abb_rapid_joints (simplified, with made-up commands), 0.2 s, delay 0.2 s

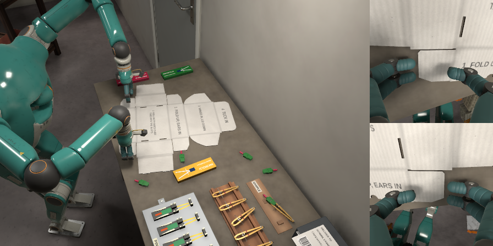R joints 99 60 -68 103 95 -80 142, 501 -108 22, -5 20 -98, 21 -96 -20, 46, tips 0 -32 130, 12 31 131, -12 31 131. L joints -38 141 54 117 -71 47 -21, 437 192 18, 5 -19 -98, 21 -96 20, 46, tips 0 32 129, 12 -31 131, -12 -31 131. Torso joints 381. Base. Camera 805 -866 986, -7 69 -72, 100 9 -1
T_ROB_R: MoveAbsJ [99.5,60.1,-68.2,102.8,94.7,-79.7,141.6], v10, fine, tool0;
T_ROB_R: g_MoveTo 45.8;
T_ROB_R: Set_thumb [0.0,-32.2,129.5];
T_ROB_R: Set_index [11.5,30.8,130.6];
T_ROB_R: Set_middle [-11.5,30.8,130.6];
T_ROB_L: MoveAbsJ [-38.5,141.4,53.7,116.6,-70.6,46.7,-21.5], v10, fine, tool0;
T_ROB_L: g_MoveTo 46.1;
T_ROB_L: Set_thumb [0.0,32.4,129.4];
T_ROB_L: Set_index [11.5,-30.7,130.7];
T_ROB_L: Set_middle [-11.5,-30.7,130.7];
Set_torso [380.6];
Set_base [0.0,0.0,0.0];

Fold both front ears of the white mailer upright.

T_ROB_R: MoveAbsJ [98.0,57.5,-68.9,101.8,92.4,-77.8,142.0], v60, fine, tool0;
T_ROB_R: g_MoveTo 46.0;
T_ROB_R: Set_thumb [0.0,-31.7,129.3];
T_ROB_R: Set_index [11.5,31.2,130.7];
T_ROB_R: Set_middle [-11.5,31.1,130.7];
T_ROB_L: MoveAbsJ [-40.5,144.8,52.8,115.6,-72.1,43.2,-19.1], v80, fine, tool0;
T_ROB_L: g_MoveTo 46.2;
T_ROB_L: Set_thumb [0.0,32.5,130.1];
T_ROB_L: Set_index [11.5,-31.1,130.8];
T_ROB_L: Set_middle [-11.5,-31.1,130.8];
Set_base [0.0,-0.1,0.0];
